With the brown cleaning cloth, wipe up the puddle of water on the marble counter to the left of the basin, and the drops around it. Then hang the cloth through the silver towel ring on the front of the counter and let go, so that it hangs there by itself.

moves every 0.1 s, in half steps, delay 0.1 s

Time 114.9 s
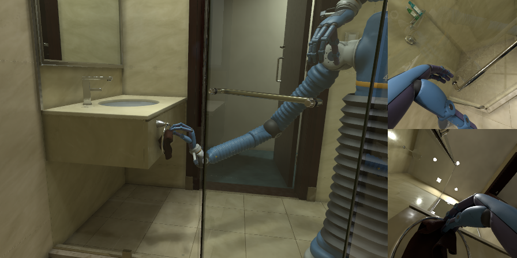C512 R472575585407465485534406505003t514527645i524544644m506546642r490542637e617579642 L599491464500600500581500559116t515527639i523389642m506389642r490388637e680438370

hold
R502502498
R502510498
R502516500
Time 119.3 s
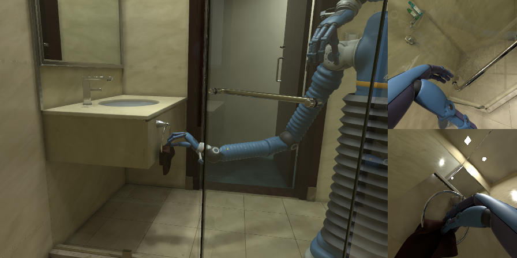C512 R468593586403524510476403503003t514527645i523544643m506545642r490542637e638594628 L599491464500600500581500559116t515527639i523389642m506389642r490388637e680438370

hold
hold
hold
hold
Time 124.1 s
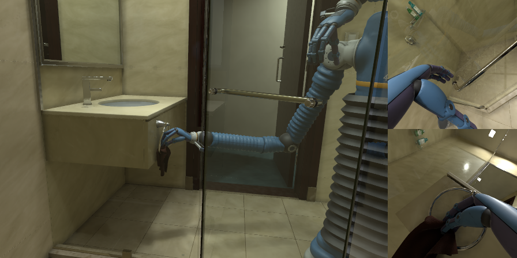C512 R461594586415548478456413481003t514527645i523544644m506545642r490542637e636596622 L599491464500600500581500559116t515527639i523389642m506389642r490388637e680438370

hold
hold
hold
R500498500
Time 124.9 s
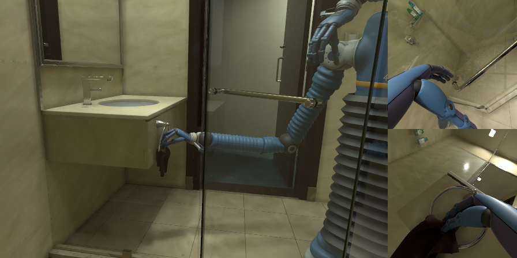C512 R460596586415548478455413481003t514527645i523544644m506545642r490542637e635596620 L599491464500600500581500559116t515527639i523389642m506389642r490388637e680438370

R500498500
R500498500
R500498500
hold
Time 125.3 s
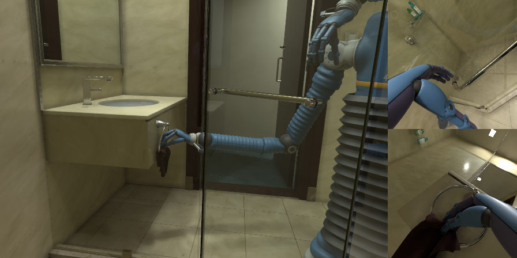C512 R460596586415548478456413481003t514527645i523544644m506545642r490542637e635597619 L599491464500600500581500559116t515527639i523389642m506389642r490388637e680438370

R502500500
hold
R500500500
R500500500
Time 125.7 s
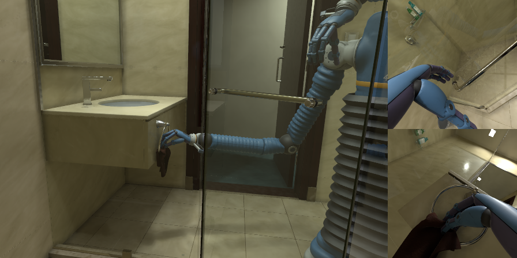C512 R460597586415548478456413481002t514527645i523544644m506545642r490542637e635597619 L599491464500600500581500559116t515527639i523389642m506389642r490388637e680438370

R502496500
hold
hold
hold
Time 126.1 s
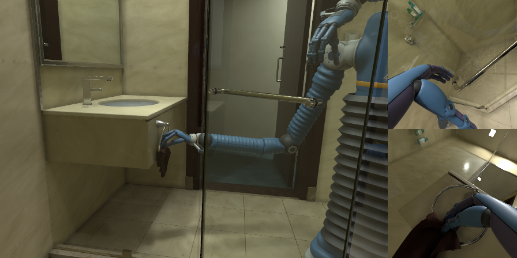C512 R460597586415548478455413481002t514527645i524544644m506545642r490542637e635597619 L599491464501600500581500559116t515527639i523389642m506389642r490388637e680438370

hold
hold
hold
hold
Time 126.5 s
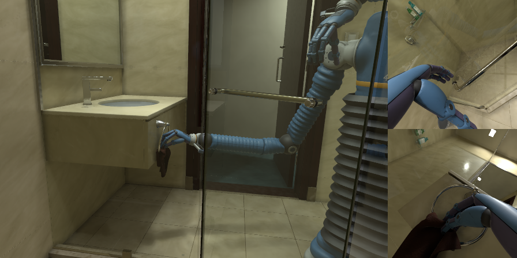C512 R460597586415548478455413481002t514527645i524544644m506545642r490542637e635597619 L599491464500600500581500559116t515527639i523389642m506389642r490388637e680438370

hold
hold
hold
hold
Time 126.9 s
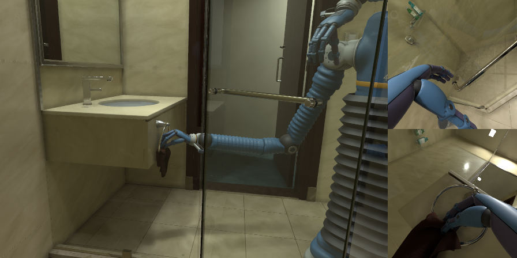C512 R460597586415548478455413481002t514527645i524544644m506545642r490542637e635597619 L599491464500600500581500559116t515527639i523389642m506389642r490388637e680438370

hold
hold
hold
R502496498
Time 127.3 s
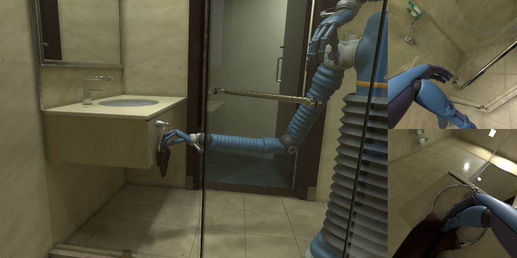C512 R460597586415548478455413481002t514527645i524544644m506545642r490542637e635597619 L599491464500600500581500559116t515527639i523389642m506389642r490388637e680438370

R506496499
R511498498
R514498498
R519496497
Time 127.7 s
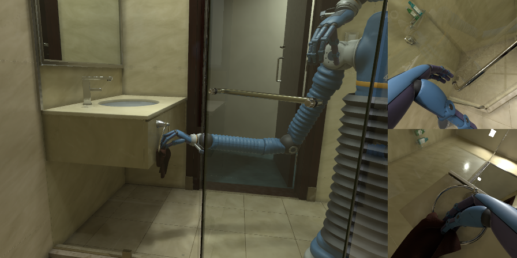C512 R461597586415548478455413481002t514527645i523544644m506545642r490542637e636597619 L599491464501600500581500559116t515527639i523389642m506389642r490388637e680438370

R521496497
R521496497
R519496497
R517496497
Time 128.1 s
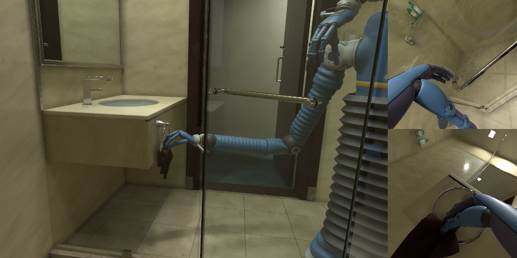C512 R465598585415548478455413481003t514527645i523544644m506545642r490542637e640598620 L599491464500600500581500559116t515527639i523389642m506389642r490388637e680438370

R517496497
R512496498
R508496499
R504496499
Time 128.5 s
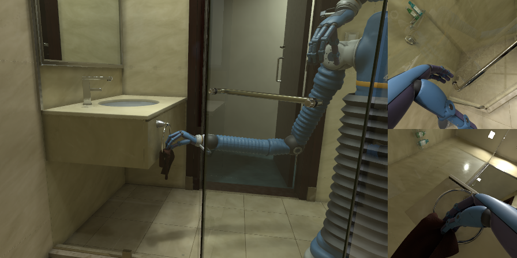C512 R468598585415548478455413481003t514527645i523544644m506545642r490542637e643598620 L599491464500600500581500559116t515527639i523389642m506389642r490388637e680438370

hold
R502496498
hold
R502496500
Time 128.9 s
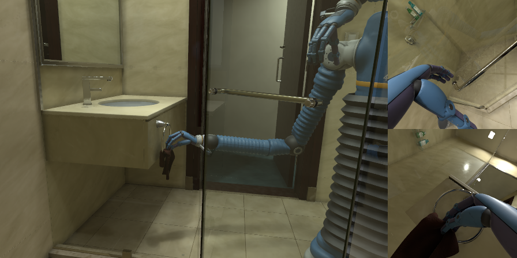C512 R468598585415548478456413481003t514527645i523544644m506545642r490542637e643598620 L599491464500600500581500559116t515527639i523389642m506389642r490388637e680438370

hold
hold
hold
hold
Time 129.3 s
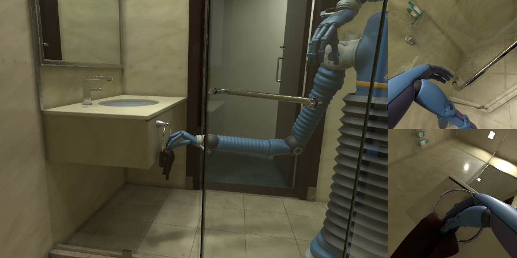C512 R468598585415548478456413481003t514527645i523544644m506545642r490542637e643599620 L599491464500600500581500559116t515527639i523389642m506389642r490388637e680438370

hold
hold
hold
hold
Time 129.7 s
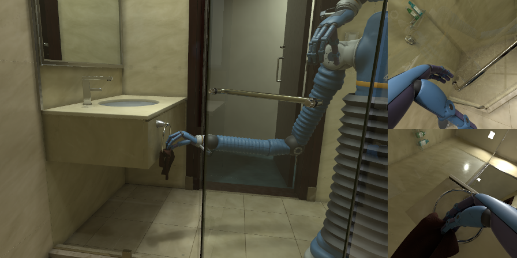C512 R468598585415548478456413481003t514527645i523544644m506545642r490542637e643599620 L599491464500600500581500559116t515527639i523389642m506389642r490388637e680438370

hold
hold
hold
hold
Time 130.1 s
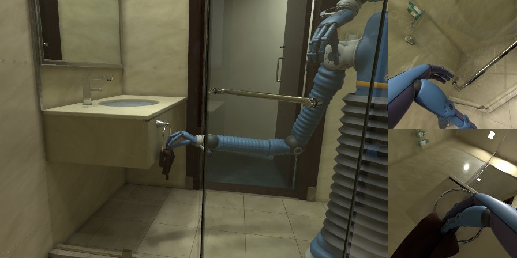C512 R468598585415548478456413481003t514527645i523544644m506545642r490542637e643599620 L599491464500600500581500559116t515527639i523389642m506389642r490388637e680438370

hold
hold
hold
hold
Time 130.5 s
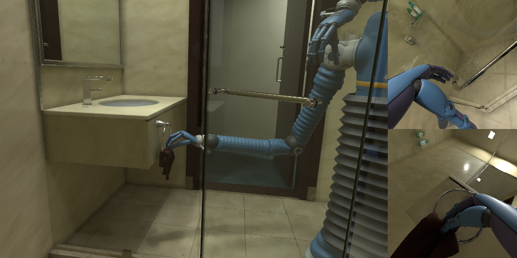C512 R468598585415548478456413481003t514527645i523544644m506545642r490542637e643599620 L599491464500600500581500559116t515527639i523389642m506389642r490388637e680438370

hold
hold
hold
hold
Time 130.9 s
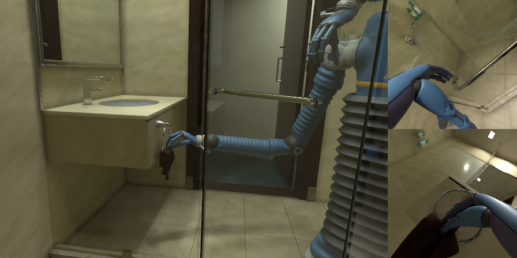C512 R468598585415548478456413481003t514527645i523544644m506545642r490542637e643599620 L599491464500600500581500559116t515527639i523389642m506389642r490388637e680438370

hold
hold
hold
hold
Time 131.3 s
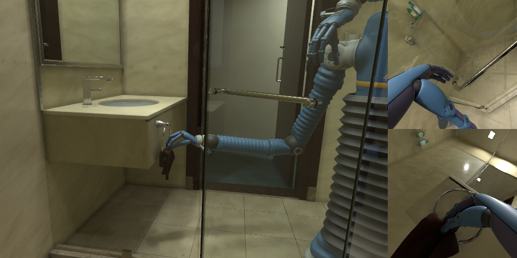C512 R468598585415548478456413481003t514527645i523544644m506545642r490542637e643599620 L599491464500600500581500559116t515527639i523389642m506389642r490388637e680438370

hold
hold
hold
hold
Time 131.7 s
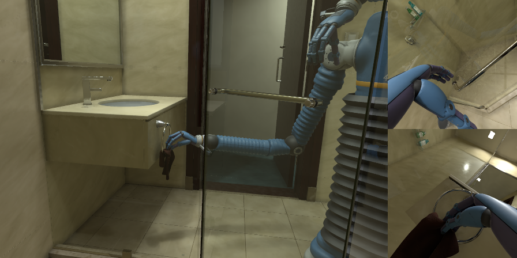C512 R468598585415548478456413481003t514527645i523544644m506545642r490542637e643599620 L599491464500600500581500559116t515527639i523389642m506389642r490388637e680438370

hold
hold
hold
R500490500502502502500
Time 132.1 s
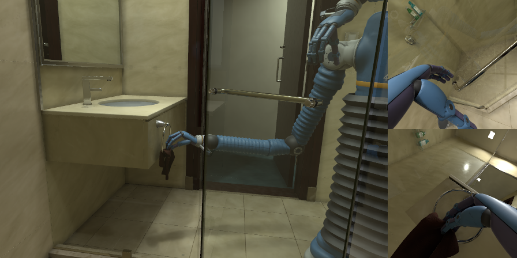C512 R468598585415548478456413481003t514527645i523544644m506545642r490542637e643599620 L599491464500600500581500559116t515527639i523389642m506389642r490388637e680438370

R498484500501506506500
R494478499501510508500
R490478498500514510500
R484482499500516512500
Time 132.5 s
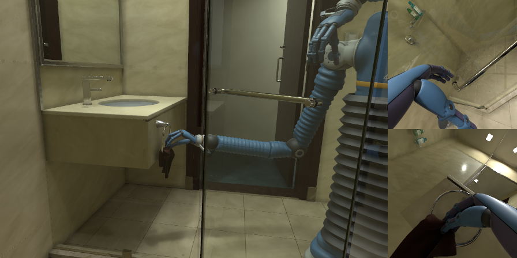C512 R466595585411543484459410483002t514527645i523544644m506545642r490542637e643602608 L599491464500600500581500559116t515527639i523389642m506389642r490388637e680438370

R482492501500516510500
R479494503500514510500
R477496502500514510500
R480496501500514510500
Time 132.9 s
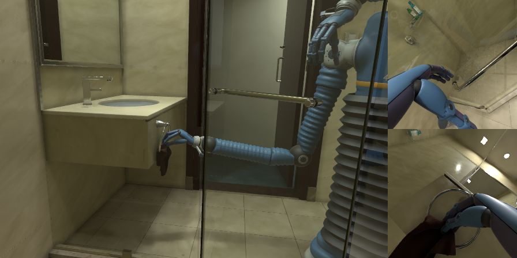C512 R462594586408537492464408487002t514527645i523544644m506545642r490542637e640604589 L599491464500600500581500559116t515527639i523389642m506389642r490388637e680438370

R482500499501514508500
R488504498501510506500
R496506499
R500506502
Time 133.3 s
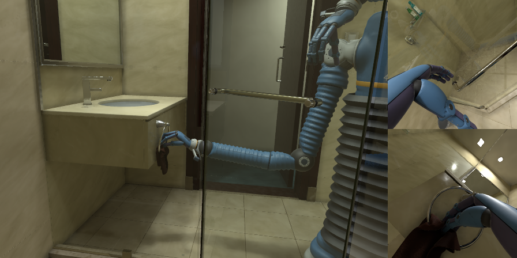C512 R459595586405532500468406489002t514527645i523544644m506545642r490542637e635603569 L599491464500600500581500559116t515527639i523389642m506389642r490388637e680438370

R500504502
hold
Rt502520499
hold
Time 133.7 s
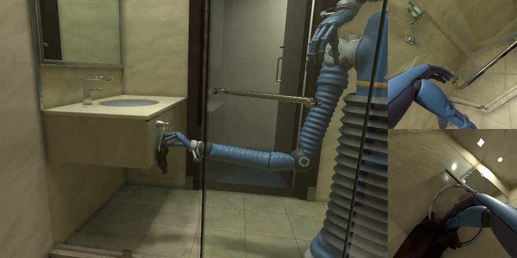C512 R458596586405532500468406489002t514528645i524544644m506546642r490542637e634603567 L599491464500600500581500559116t515527639i523389642m506389642r490388637e680438370

R500496500
hold
hold
R502496498
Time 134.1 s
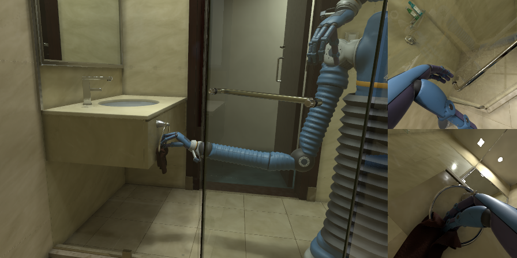C512 R458596586405532500468406489002t514528645i524545644m506546643r490542637e634603567 L599491464500600500581500559116t515527639i523389642m506389642r490388637e680438370

hold
hold
hold
hold
